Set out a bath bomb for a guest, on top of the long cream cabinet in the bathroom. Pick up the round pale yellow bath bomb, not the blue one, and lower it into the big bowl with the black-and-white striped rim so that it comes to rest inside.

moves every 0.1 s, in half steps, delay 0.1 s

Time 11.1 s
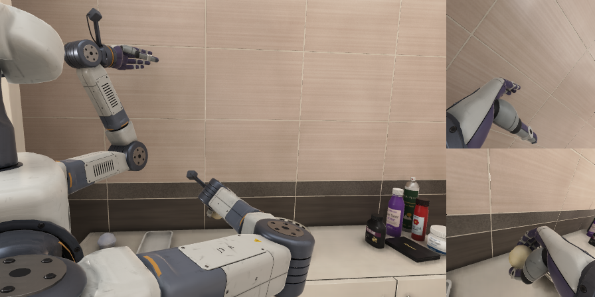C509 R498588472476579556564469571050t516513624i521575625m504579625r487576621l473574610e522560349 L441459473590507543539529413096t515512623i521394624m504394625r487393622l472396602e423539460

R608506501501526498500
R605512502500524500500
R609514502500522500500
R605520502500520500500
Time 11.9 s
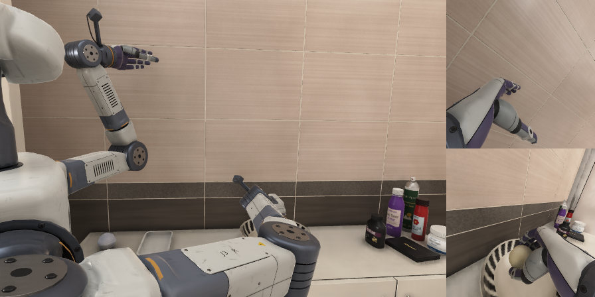C509 R541594472493579561581469549050t516513624i521575625m504579625r487576621l473574610e522560347 L441459473590508543539529413096t515512623i521394624m504394625r487393622l472396602e423539460

R532516501
R519510500
hold
hold
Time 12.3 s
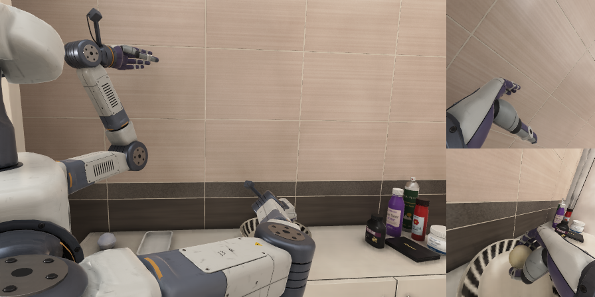C509 R548597473494579561581468549049t516513624i521575625m504579625r487576621l473574610e521561349 L441459473590508543539529413096t515512623i521394624m504394625r487393622l472396602e423539460

hold
R500518500t499515498i499493499m501494499
R500536500
R500550500
R500548500
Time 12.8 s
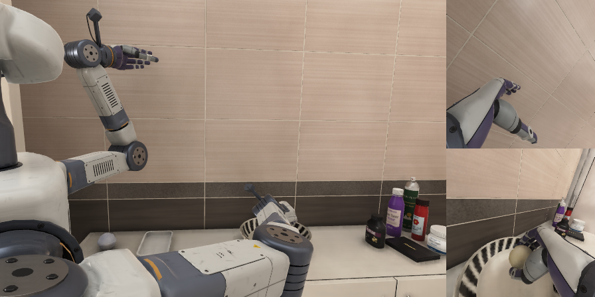C509 R548601472494579561581468549050t515513624i521575625m504579625r487576621l473574610e520563349 L441459473590507543539529413096t515512623i521394624m504394625r487393622l472396602e423539460

R500546500
R498542499
R500532500
R500526500
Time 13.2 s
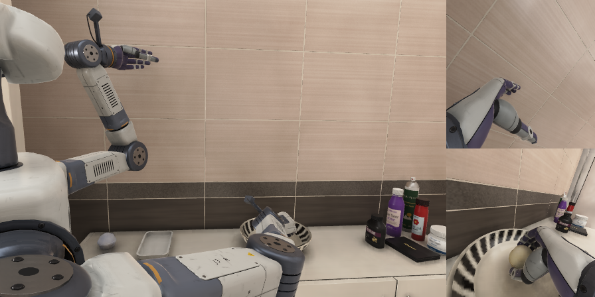C509 R549610473494579561581468549050t515513624i521575625m504579625r487576621l473574610e518568350 L441459473590508543539529413096t515512623i521394624m504394625r487393622l472396602e423539460

R500518500
R498514499
hold
hold
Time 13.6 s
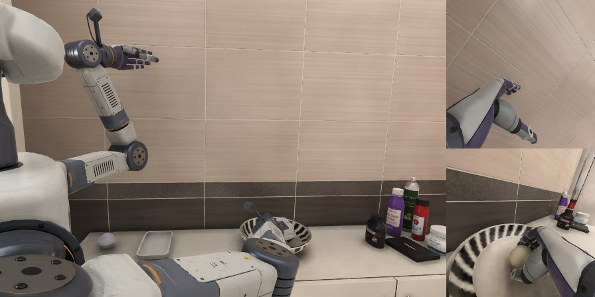C509 R548615473494579561581468549050t515513624i521575625m504579625r487576621l473574610e516570351 L441459473590508543539529413096t515512623i521394624m504394625r487393622l472396602e423539460

hold
Rt500511499i500495499m500495499r501498500
Rt500504500i500498500m500498500r500499500
Rt500499500i500501500m500501500r500501500l500501500
Rt500497500i500503500m500503500r500503500l500504500
Rt500495500i500505500m500505500r500505500l500506500
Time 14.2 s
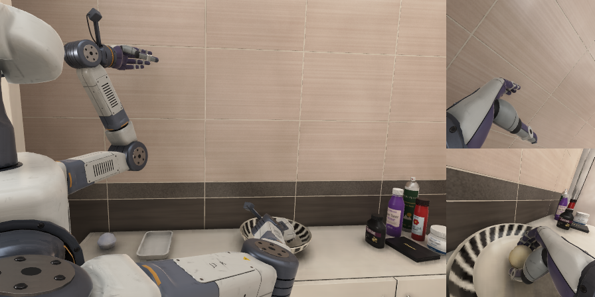C509 R548615473494579561581468549051t515512624i521576625m504580625r487577622l473574610e516570351 L441459473590507543539529413096t515512623i521394624m504394625r487393622l472396602e423539460

Rt500492500i500512500m500509500r500511500l500512500
Rt500495500i500510500m500506500l500510500
Rt500498500i500506500m500503500r500506500l500507500
R500498500t500497500i500505500m500504500r500506500l500508498
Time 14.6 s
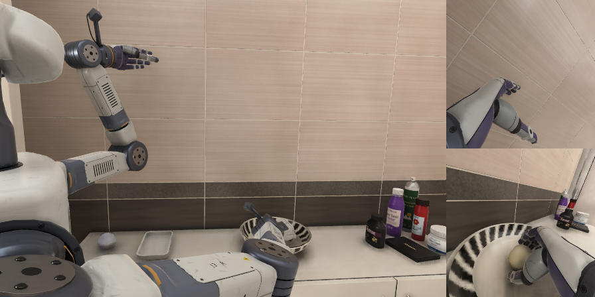C509 R548615472494579561581468549069t515505624i521588625m504588625r487588622l473587610e516570351 L441459473590508543539529413096t515512623i521394624m504394625r487393622l472396602e423539460

R500486496t500491500i500510500m500510500r500511500l500511496
R500470488
R499448478
R496434472
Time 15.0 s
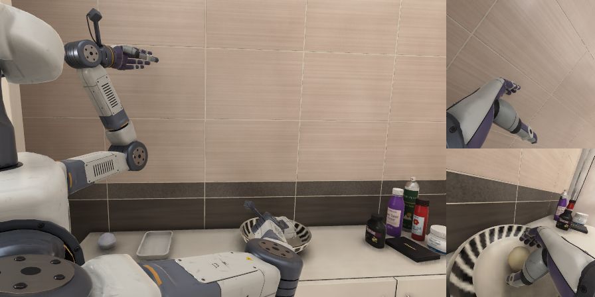C509 R548611471494579561581468549086t515496624i521597625m504597625r487598622l472598606e520568347 L441459473590507543539529413096t515512623i521394624m504394625r487393622l472396602e423539460

R490420463
R484414457499500502500
R479410451
R473412448
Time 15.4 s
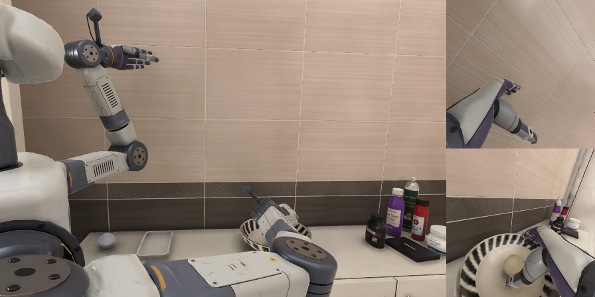C509 R546595463495579561582468548088t515495624i521598625m504598625r487599622l472598606e530561337 L441459473590507542539529413096t515512623i521394624m504394625r487393622l472396602e423539460

R468418445
R468420445
R468432449
R471442456
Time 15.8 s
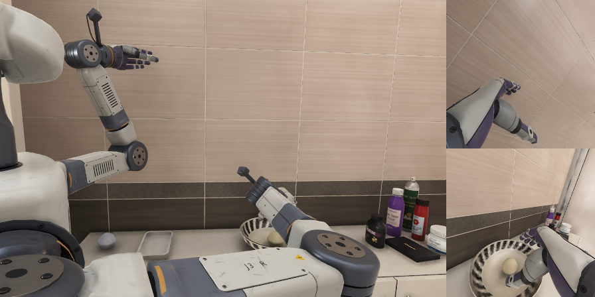C509 R541580454494579561582468548088t515495624i521598625m504598625r487599622l472598605e535555329 L441459473590507542539529413096t515512623i521394624m504394625r487393622l472396602e423539460

R475456465
R482470477
R490484489
R498496496
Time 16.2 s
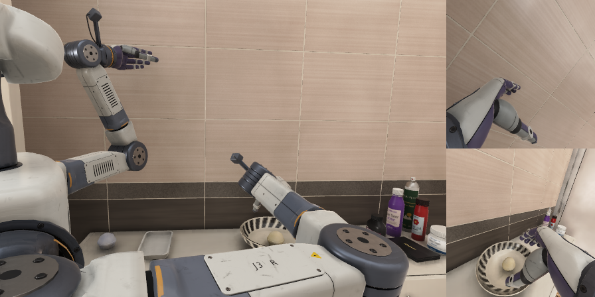C509 R535570446494579561582468548088t515495624i521598625m504598625r487599622l472598605e538550324 L441459473590507543539529413096t515512623i521394624m504394625r487393622l472396602e423539460

hold
hold
hold
hold
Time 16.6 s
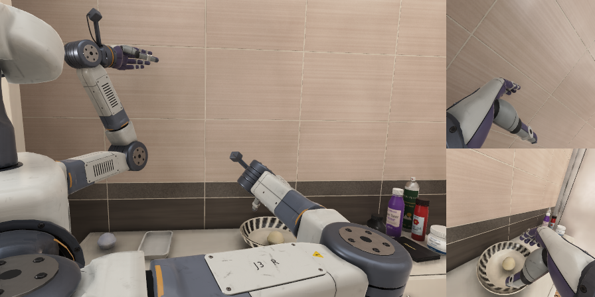C509 R535570446494579561582469549088t515495624i521598625m504598625r487599622l472598605e538550323 L441459473590508543539529413096t515512623i521394624m504394625r487393622l472396602e423539460

hold
hold
hold
hold
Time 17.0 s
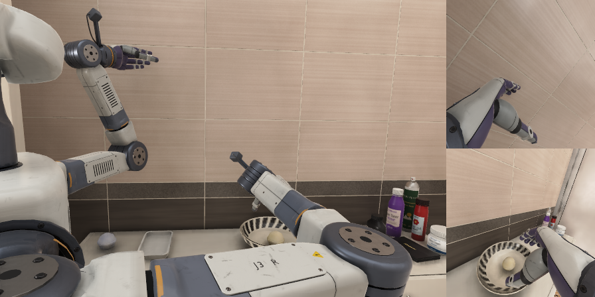C509 R535570446494579561581469549088t515495624i521598625m504598625r487599622l472598605e538550323 L441459473590507543539529413096t515512623i521394624m504394625r487393622l472396602e423539460

hold
hold
hold
hold
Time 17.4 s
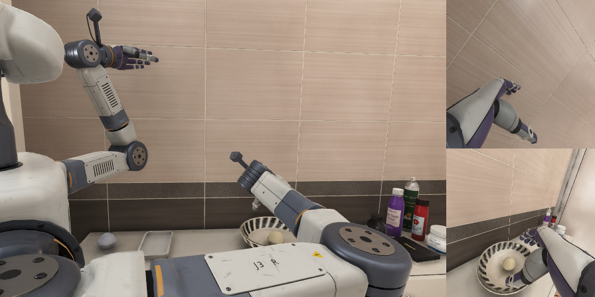C509 R535570446494579561581469549088t515495624i521598625m504598625r487599622l472598605e538550323 L441459473590507543539529413096t515512623i521394624m504394625r487393622l472396602e423539460

done
